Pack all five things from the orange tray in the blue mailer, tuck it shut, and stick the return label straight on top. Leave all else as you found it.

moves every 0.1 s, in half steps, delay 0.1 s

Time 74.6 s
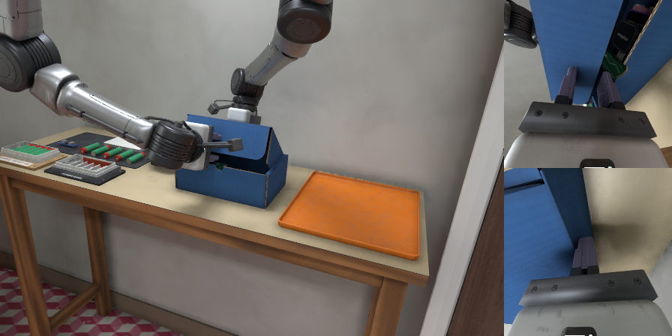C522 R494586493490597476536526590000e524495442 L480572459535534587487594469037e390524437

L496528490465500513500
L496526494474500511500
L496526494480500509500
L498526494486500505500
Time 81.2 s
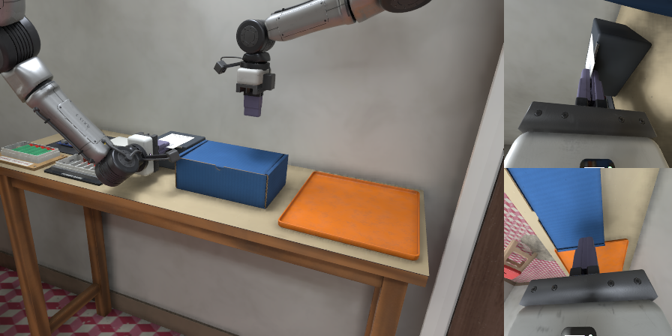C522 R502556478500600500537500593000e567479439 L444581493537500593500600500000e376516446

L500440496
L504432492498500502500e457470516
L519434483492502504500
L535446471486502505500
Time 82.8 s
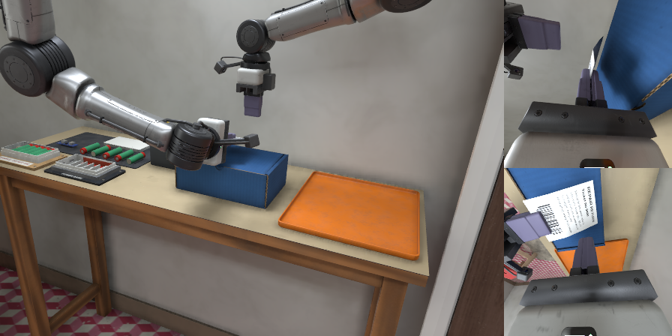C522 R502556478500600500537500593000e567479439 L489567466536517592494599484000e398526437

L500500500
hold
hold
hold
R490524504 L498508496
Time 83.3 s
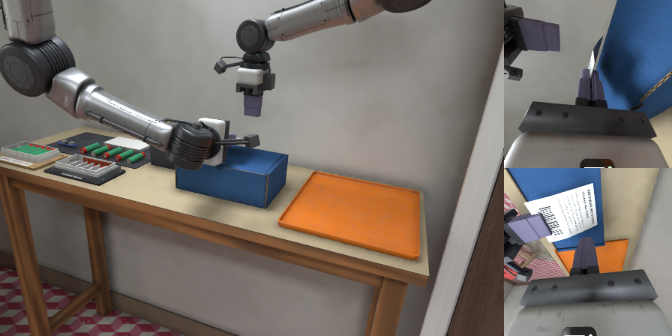C522 R502556478500600500537500593000e567479439 L489567466537517591494599484000e398526437

R480548509e466522507 L498518494
R470570511e450534508 L496524492
R469576513 L496524492
R478572507 L496524492
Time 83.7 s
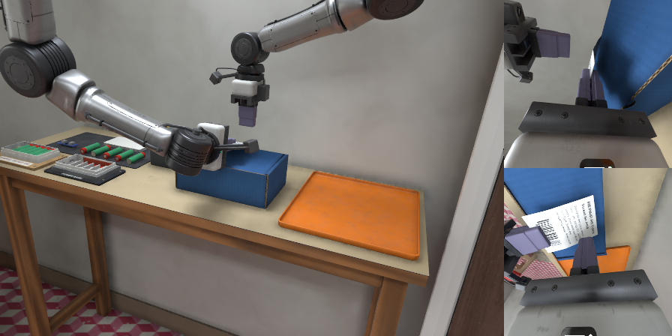C522 R498565480500600500537500593000e560483440 L489570465537517591494599484000e399527435

R490560504 L496522492
R500542502 L498514496
R500526500
R500518500
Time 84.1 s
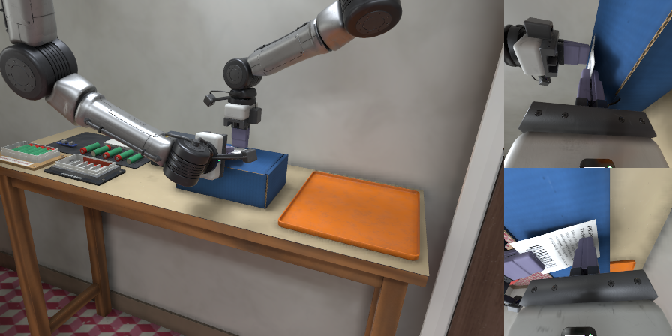C522 R495578481500600500537500593000e552491439 L488574463537517591494599484000e400527434

R500518500 L500500500500500502514
R500512500
L500500500500500500500
hold
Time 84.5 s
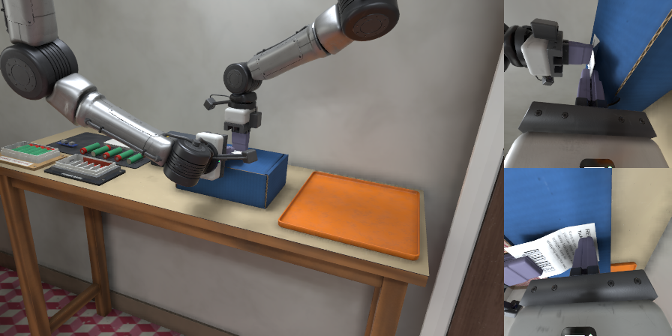C522 R495580481500600500537500593000e551492439 L488574463537517591493598484000e400527434

hold
hold
hold
hold
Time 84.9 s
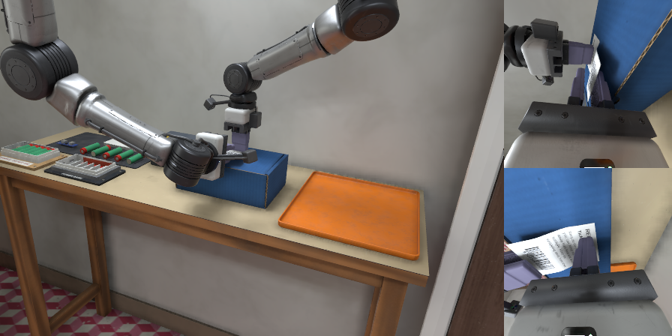C522 R495580481500600500537500593000e551492439 L488574463537517591493599484014e400527434

L491496480
L482492459500500500536
L472486447
R498510498 L466478453e469496487
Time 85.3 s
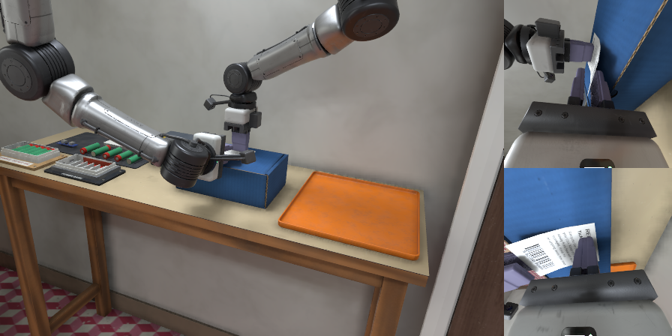C522 R495580481500600500537500593000e551492439 L486573458537517591494598484014e397527431

R498498496 L453464466
R496484492 L443452482
R491480480 L432442489
R487486467 L432438493
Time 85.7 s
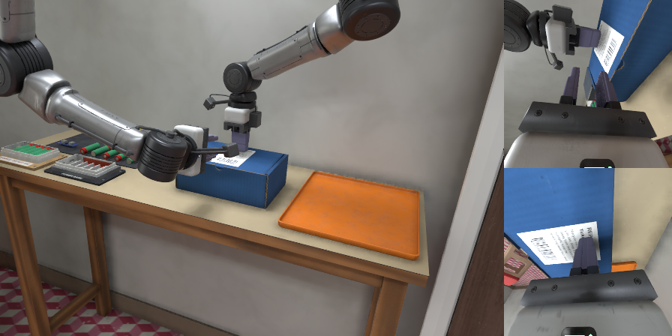C522 R495579480500600500537500593000e552491439 L477566451537518591493598484033e388525430

R484498459e510500494 L442446496
R484504459 L458460496
R491512476 L478478499
R496520490
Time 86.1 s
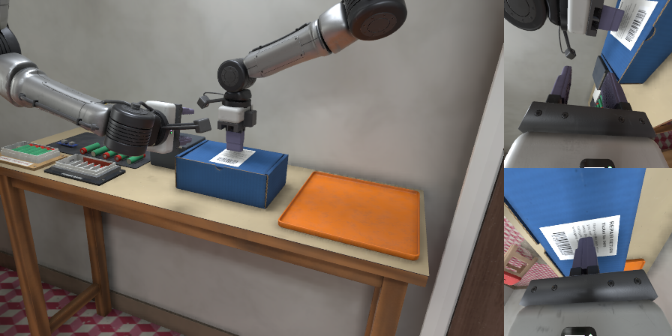C522 R492578473500600500537500593000e554491437 L465555450537518591493598484050e374520432

R498522498 L500500500
R500518500
R500512500
hold
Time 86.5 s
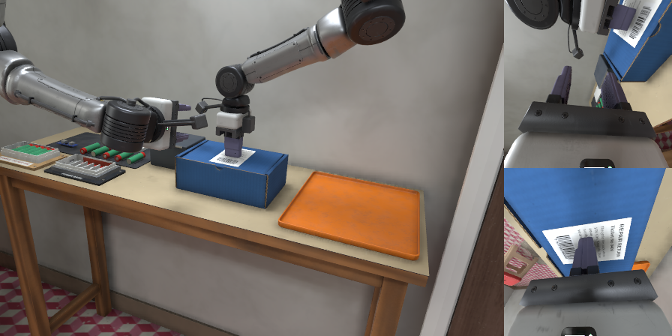C522 R491581471500600500537500593000e553493436 L464554450537517591494599484050e373520432

hold
R500510500
R500496498
R498484496
R493480482
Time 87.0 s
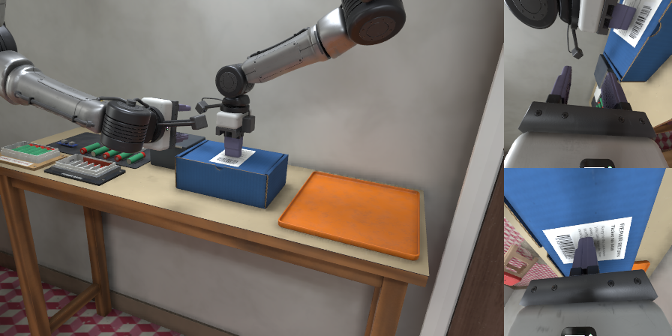C522 R491579471500600500537500593000e553493437 L464554450537517591494599484050e373520432

R487486469
R486496461
R486504463
R491512476e496506496
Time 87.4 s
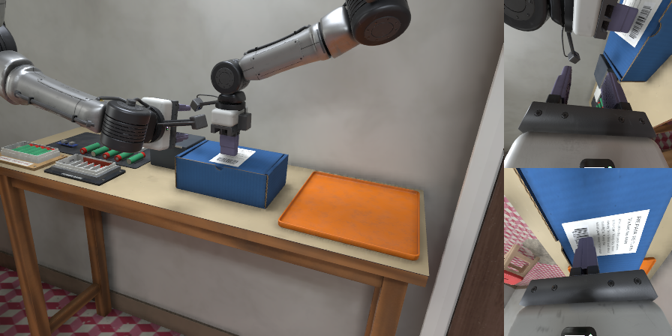C522 R488578464500600500537500593000e555493436 L464554450537517591494599484050e373520432

R496520490
R498522498
R500520500
R500512500
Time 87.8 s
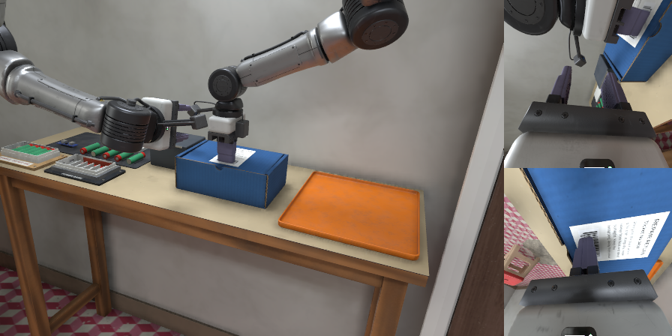C522 R488581462500600500537500593000e553495434 L464554450537517591494599484050e373519432

hold
hold
R500486500
R504458498500500500540
R520428493500500500540
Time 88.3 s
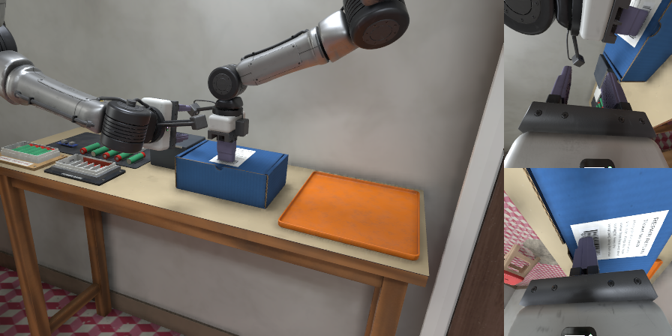C522 R487579462500600500537500593000e554495435 L464554450537517591493599484050e373520432

R541416486500500500540
R559418478500500500540e576446493
R567426473500502500540e581444485
R561442475500500500540
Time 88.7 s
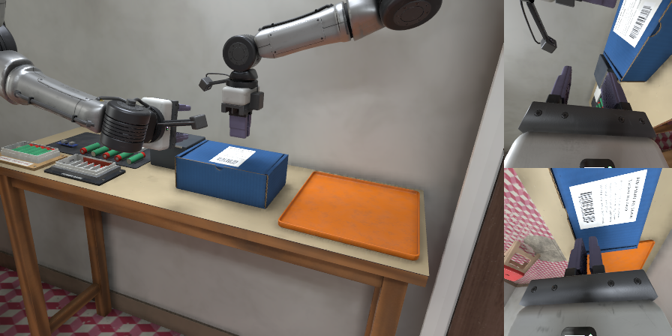C522 R499560458500600501537499593018e571483434 L464554450537517591494599484050e373520432

R547458480498500500540
R522478491498500500534
R506494498
R500500500
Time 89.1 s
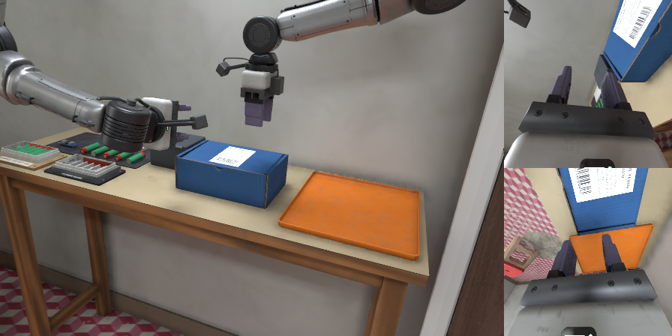C522 R505554455500600500537500593049e577479431 L464554450537517591494599484050e373520432

hold
hold
hold
hold
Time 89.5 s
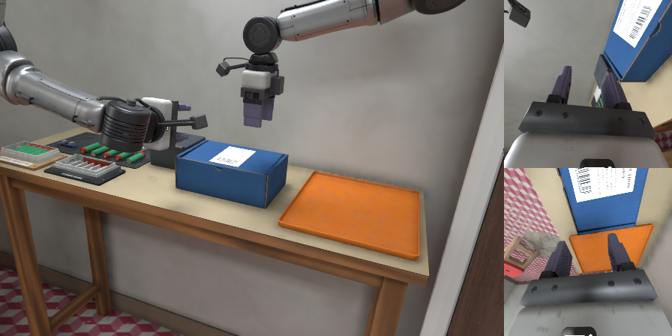C522 R505554455500600500537500593061e577478431 L464554450537517591494599484050e373520432

hold
hold
hold
hold
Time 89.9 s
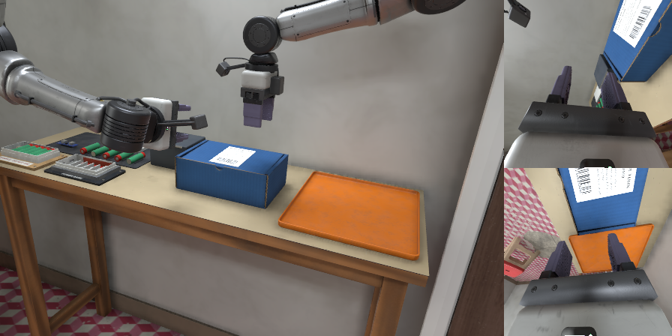C522 R505554455500600500537500593061e577478431 L464554450537517591494599484050e373520432

hold
hold
hold
hold
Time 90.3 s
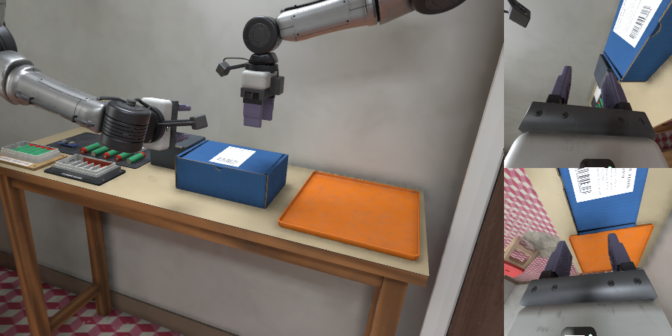C522 R505554455500600500537500593061e577478431 L464554450537517591494599484050e373520432

done
